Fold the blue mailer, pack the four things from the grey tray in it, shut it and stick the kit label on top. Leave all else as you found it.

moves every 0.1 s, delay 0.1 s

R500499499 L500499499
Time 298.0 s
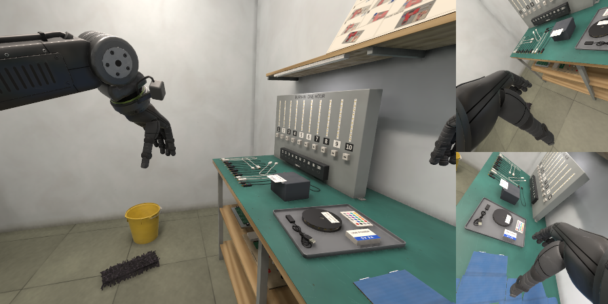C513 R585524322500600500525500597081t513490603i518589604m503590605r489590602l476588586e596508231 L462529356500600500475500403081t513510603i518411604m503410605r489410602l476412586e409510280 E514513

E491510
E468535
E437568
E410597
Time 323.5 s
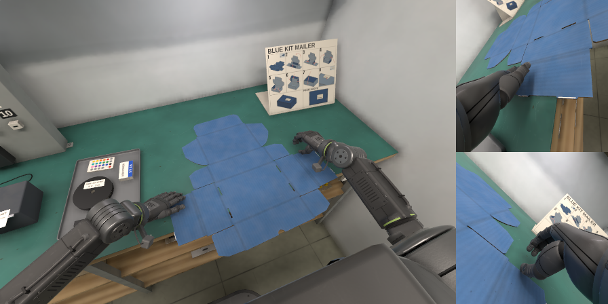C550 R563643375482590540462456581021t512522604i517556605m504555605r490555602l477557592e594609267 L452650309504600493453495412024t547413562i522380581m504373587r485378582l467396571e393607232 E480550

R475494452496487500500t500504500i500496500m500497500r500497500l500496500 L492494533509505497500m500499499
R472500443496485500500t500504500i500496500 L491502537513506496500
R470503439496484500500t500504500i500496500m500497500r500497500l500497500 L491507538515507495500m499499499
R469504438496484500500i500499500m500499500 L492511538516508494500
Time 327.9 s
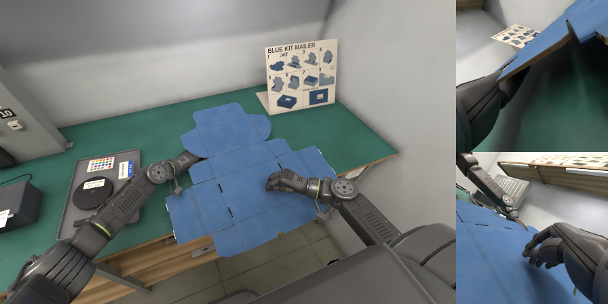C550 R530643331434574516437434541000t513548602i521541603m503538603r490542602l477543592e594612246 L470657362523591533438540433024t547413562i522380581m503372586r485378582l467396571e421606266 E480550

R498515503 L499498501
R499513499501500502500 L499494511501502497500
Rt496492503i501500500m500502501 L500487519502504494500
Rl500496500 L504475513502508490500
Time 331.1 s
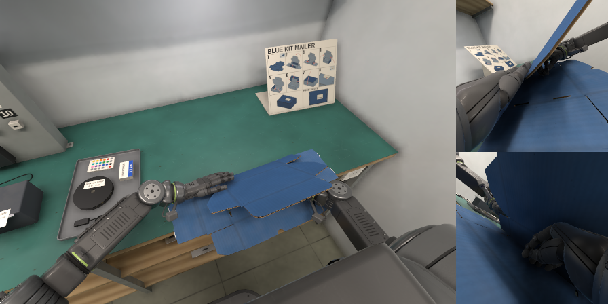C550 R529647333429568517441428537000t513548601i521541603m503540603r489542602l477539592e587617250 L490648324560579489434541437025t548413563i522380582m503372586r485378582l467396571e411611253 E480550

Rt496493502
hold
Lt500501501
hold
Lt499501501
hold
Lt499500502
hold
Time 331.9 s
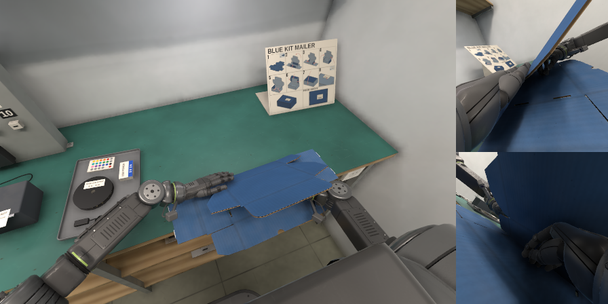C550 R529647333429568517441428537000t513548601i521540603m503540603r489542602l477539592e587617250 L490648324560579489434541437025t546413562i522380582m503372586r485378582l467396571e411611253 E480550

Rt495493502 L498497504502500501500t499500501
L496492512506499502500t500501501
L492486521511499502500t500501501
L489483529515498502500
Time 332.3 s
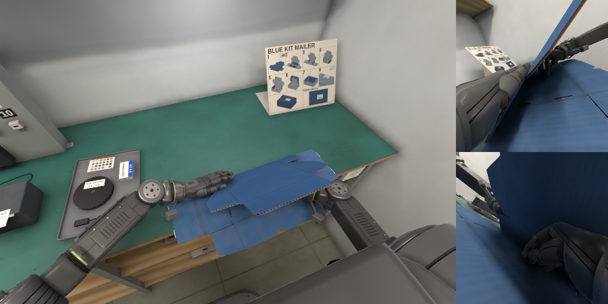C550 R529647333429568517441428537000t513547601i521540603m503540603r489542602l477539592e587617250 L489647325560580491434542438025t546413563i522380582m503372586r485378582l467396571e411611253 E480550

Rt495493503 L487483534516497503500t499500500
L486487537516496503500t500499500
L484493539514493505500
L483499539510490508500
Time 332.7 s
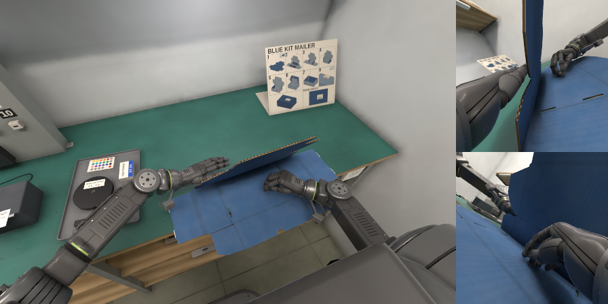C550 R529647333429568517441428537000t513547602i521540603m503540603r489542602l477539592e587617250 L485642336557582506434550444025t545413563i522380582m503372586r485378582l467396571e412610257 E480550

Ri501500500 L478504537506486511500t501500499e498487515
L471506532502485512500t502500499
L460506520501487510500
L449505504501491506500t501500500
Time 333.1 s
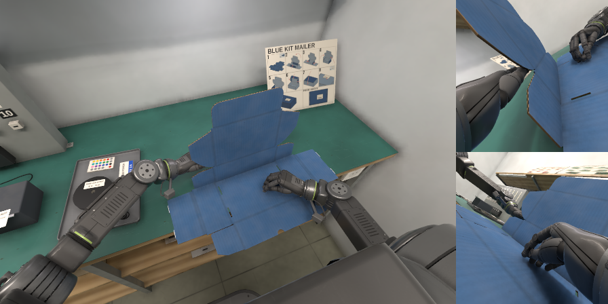C550 R529647333429568517441428537000t513547602i522540603m503540603r489542602l477539592e587617249 L478643349547586519437549440024t546413563i522380582m503372586r485378582l467396571e413607261 E480550

L441503491
L437502484
L442501482t499500500
L451501485t501500500
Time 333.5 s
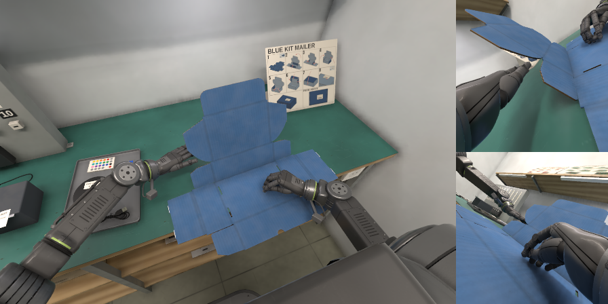C550 R529647333429568517441428537000t513547602i522540603m503540603r489542602l477539592e587617249 L461644349541588524439546435024t547413562i522380582m503372586r485378582l467396571e405605256 E480550

Ri500501500 L466501489t499500500
L481501494
Ri499501500
hold
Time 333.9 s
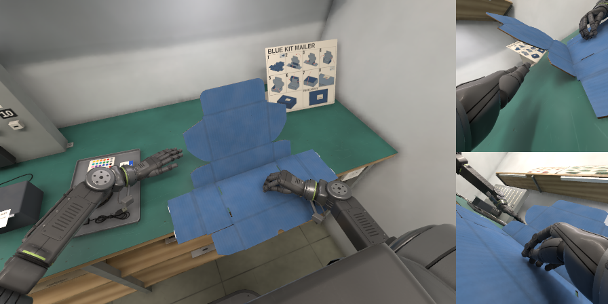C550 R529647333429568517441428537000t513547602i522540602m503540603r489542602l477539592e587617250 L448645345541588524439546435024t546413562i522380582m503372586r485378582l467396571e400605250 E480550

L500499499t501500500
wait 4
Ri501500501
Rt494493502 L500500500
hold
hold
hold
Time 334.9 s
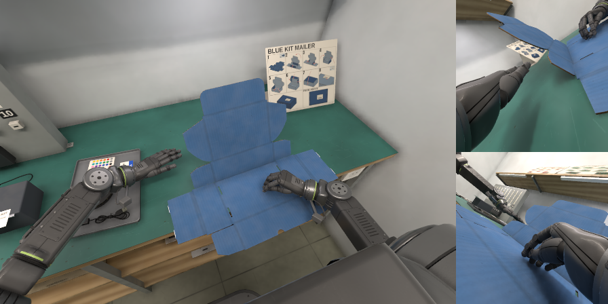C550 R529647333429568517441428537000t513547602i521541603m503539603r489542602l477539592e587617250 L447645345541588524439546435024t547413562i522380582m503372586r485378582l467396571e400605250 E480550

hold
hold
hold
hold
Ri499500499
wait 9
Ri501500500
hold
hold
hold
hold
hold
Ri499500500
R499498500499500499500 L503499493499500500500e493497497
R498489503 L508498480496499500500
R496483505498501495500 L514497465494499499500
R494483505496503489500t494490502i500502501m500503502l500504500e522484508 L520495449492498498500
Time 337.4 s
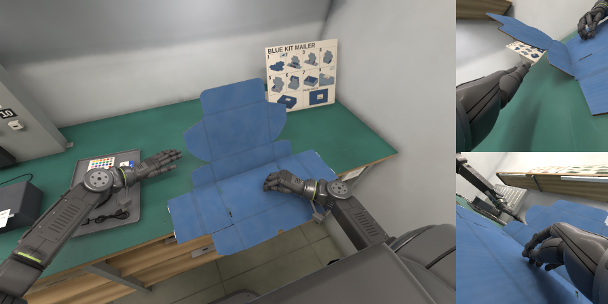C550 R529647333429568517440429538000t513546602i521541603m503539603r489542602l477539592e587617249 L448644343541588522439545434024t547413562i522380582m503372586r485378582l467396571e398604249 E480550

R491489504494506484500e529477512 L524494439490498497500
R490494504493507481500 L526494434489498497500
R489497506493508480500t494494501i500499500m500502501 L527494434489499497500
R489497506494508479500 L527494433488499496500
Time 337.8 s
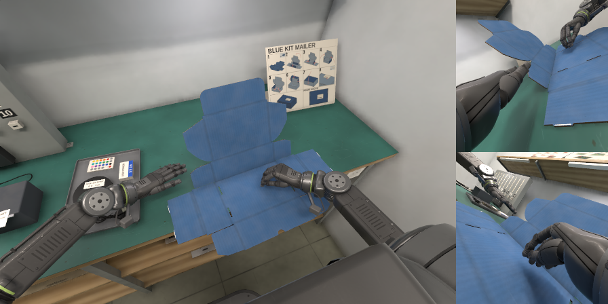C550 R527643335441579515432441545000t513546602i521542603m504539604r489542602l477543592e596610253 L455643325542590515442539429024t547413562i522380582m503372586r485378582l467396571e390601238 E480550

R489497506494507479500 L528494433488498496500
R489496505494507480500 L528495433488498497500
R489496505494507480500i501501500m499503501 L531497434490498498500
R489497506494508480500t493494501 L535501436493498499500
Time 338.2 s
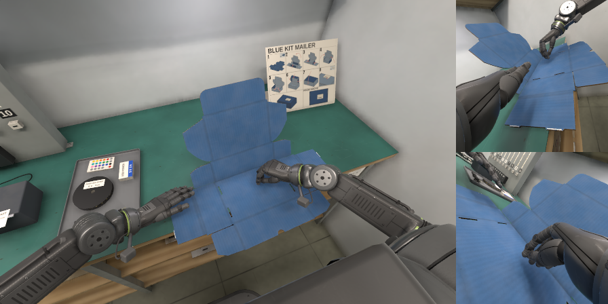C550 R524643337463592512425462554000t513546602i521541603m504538603r489542602l477543592e604600264 L463641303545589505445531423024t547413562i522380582m503372586r485378582l467396571e385599226 E480550

R491501507495508481500 L542506441496498501500
R494507506496507486500 L548512448500497503500
R496514504497505491500t494494502 L553517455504497505500
R498518502 L557520461508497507500
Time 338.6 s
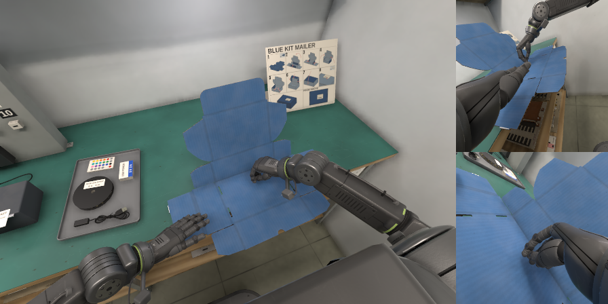C550 R521644340483598508424482562000t512546601i522541603m503538603r489542602l477543592e599604270 L476643284544590500447526420024t547413562i522380582m503372586r485378582l467396571e390605214 E480550

R499518500i499500500 L559522464510497508500
L559524465511496509500
R501508498 L559527467511496509500
Rt495499500i499497500m500502503 L559530472511497508500
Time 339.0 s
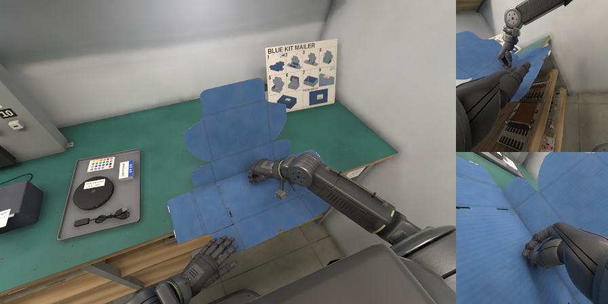C550 R521648341487599507425485564000t512545602i521541603m503538602r489542602l477543592e597606271 L494651272537592510447530420024t547413562i522380582m503372586r485378582l467396571e409618201 E480550

Rt498515491i496488496m500498500r501497499 L558534480509498507500
Rt500518488i497488495m500497499 L553542492506499505500
Rt501518488i498486494 L546545506503499503500
Rt504518488i501485493 L538544520
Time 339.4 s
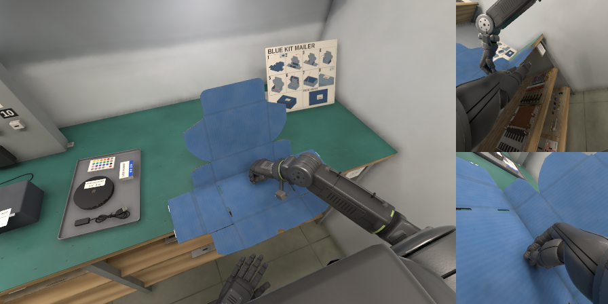C550 R520647341486599507425485564000t510548600i516540604m503536601r490539601l477543592e597606272 L513662265529593521447534422024t547413562i522380582m503372586r485378582l467396571e431623190 E480550

Rt506518488m500500502 L528534530
Rt506519487i501486493 L515520538
L505508542
Rt504513493i501490495m500502502 L499499545
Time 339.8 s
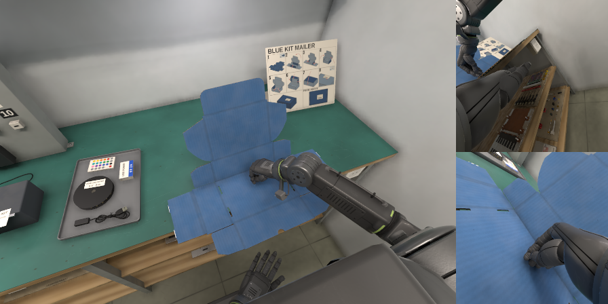C550 R520647341486599507425485564000t510548600i516538603m504534600r490539601l477543592e597606271 L523674272528593522447534422024t547413562i522380582m503372586r485378582l467396571e444626196 E480550

Rt502505498i501495497m499504503r499501500 L498489537499500499500
Rt501497503i502500499m499507504r499502501 L499475521498500498500
Rt500492504i503503501m498508504r499503501 L499463506498501497500
L497456499497501496500
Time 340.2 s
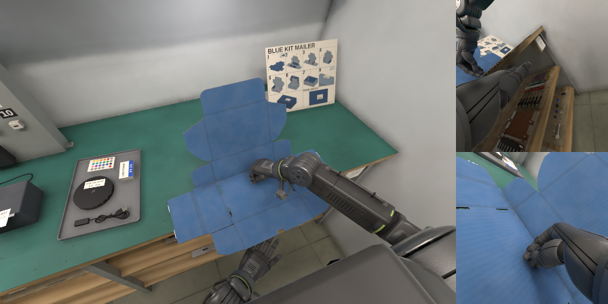C550 R521648341486599507425485564000t512548601i519538602m504535601r490539601l477543592e597606271 L523671284528594521448534422024t547413562i522380582m503372586r485378582l467396571e444629207 E480550

Rt499498500i500500501m499505502r500501500 L493454499496501495500
Rt502514491i498491497m500500501r501498499 L489453504495501494500
Rt505526479i498483491m500496498r501496498 L485455510495501493500
Rt506527477i499481489m500496498 L480459518494501492500
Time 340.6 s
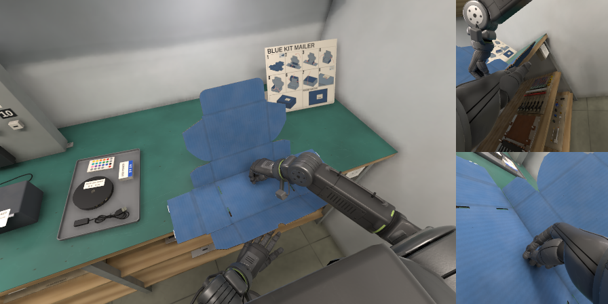C550 R520647341486599507425485564000t511548601i518539603m504536601r490541601l477543592e596606271 L522657284533593517449533421024t547413562i522380582m503372586r486379583l467396571e439629209 E480550

L476467525495501491500r499498498l499502501
Rt506528478i499483491m500498500 L472475532495500492500r499498498l497499498
Rt506528478r500499500 L471485535496500492500l497498497e469493533
Rt505523484i499487492m500500501r500500501 L472495535497499493500r498498497l496497496e471492530
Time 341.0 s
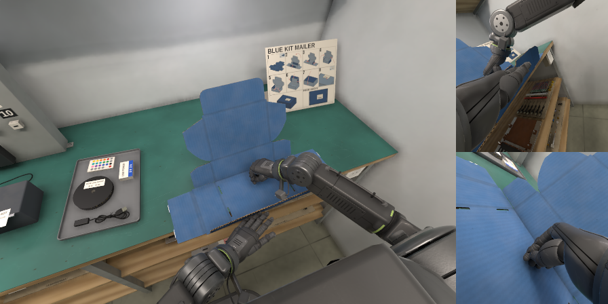C550 R520648341486599507425485564000t512548600i517536602m504533599r490538600l477543592e596606271 L516646290541591510450532420024t547413562i522380582m503372586r487380583l470402577e432628217 E480550

Rt503510495i500493495m499504502r500502501 L476502530498499494500l495496496e477492523
Rt502502501i501497497m498506503r500503501 L484504520r499500500l494495494
Rt501497503i502500498m498507503 Lr500500501l494495494
Rt501491504i503504500m498509504r499503501 Ll494496494
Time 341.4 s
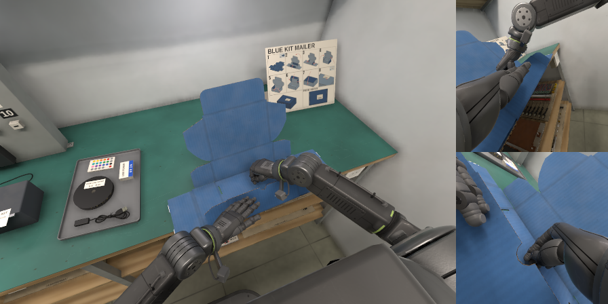C550 R521648341486599507425485564000t510549600i516536602m504534599r490539601l477543592e597606271 L509645299547588508452533419024t547413562i522380582m503372586r485378581l470398573e424626226 E480550

Rt500487504i502506501m498508503 L498501502499499500500l494497496
Rt501498501i501500500m499504502 Ll494498497
Rt504518488i499489495m500498500r500499500
Rt506526478i497484492m500495498r501498499
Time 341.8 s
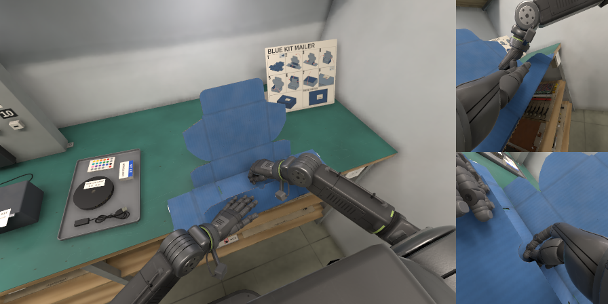C550 R521648341487599508425485564000t511549600i519539600m503537600r490540600l477543592e596606271 L508645300547588508452533419024t547413562i522380582m503372586r485378582l466394568e424626226 E480550

Ri498484492
Rt507520483i500485493m500496499 Ll497501500
Rt505518485i499485493 Ll497501501
hold
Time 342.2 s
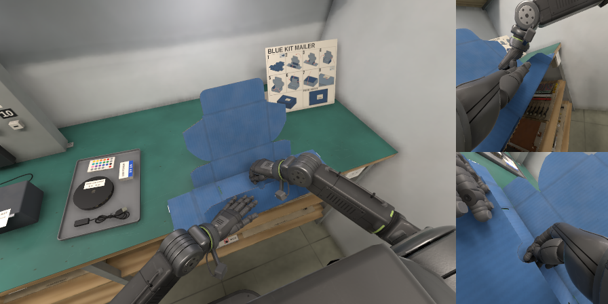C550 R521648341487599507425485564000t514557596i517535601m504534599r491539600l477543592e596606271 L508645300547588508452533419024t547413562i522380582m503372586r485378582l465394567e424626226 E480550

Rm500498500 Ll498502501
Rt505518484i498484491m500498500 Ll498504504
Rt504513491i499487493m499500501r499501501
Rt503504498i500494497m499503502r499502501 Ll498502502
